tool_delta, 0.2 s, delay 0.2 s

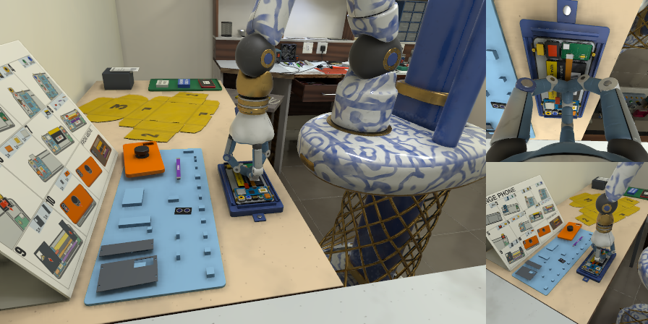R 29 337 568, 1 100 0, 97 -1 -24, 0, tips 0 -5 131, 6 4 132, -5 4 132. Base. Camera 360, 2 47 88, 100 -5 0

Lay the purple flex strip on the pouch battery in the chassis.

R491475484500500502514t500490501i507504500m492504501 B500500500
